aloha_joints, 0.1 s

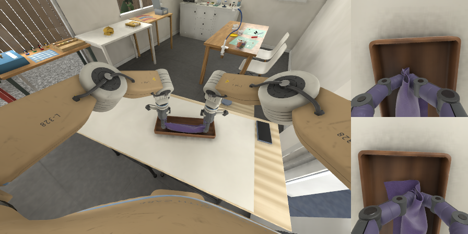R joints 88 -8 -128 43 -60 24 -31, 484 -119 38, 1 0 -100, -100 1 -1, 0, tips 0 1 144, 0 17 144. L joints 88 -12 -133 41 -57 28 -28, 483 104 38, 0 0 -100, 100 -1 0, 0, tips 0 3 147, 0 -14 147. Torso joints 613. Base. Camera 94 7 598, 62 6 -78, 9 -100 0
[1.536, -0.201, -2.317, 0.717, -0.996, 0.497, -0.496, 0.00, 0.000, 0.003, 0.147, 0.000, -0.014, 0.147, 1.528, -0.146, -2.239, 0.744, -1.047, 0.425, -0.540, 0.00, 0.000, 0.001, 0.144, 0.000, 0.017, 0.144, 0.613, 0.000, 0.000, 0.000]

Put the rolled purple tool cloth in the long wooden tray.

[1.527, -0.209, -2.331, 0.691, -0.989, 0.518, -0.503, 0.00, 0.000, -0.020, 0.133, 0.000, 0.019, 0.129, 1.525, -0.144, -2.240, 0.739, -1.043, 0.428, -0.544, 0.00, 0.000, 0.017, 0.134, 0.000, -0.009, 0.132, 0.613, 0.000, 0.000, 0.000]
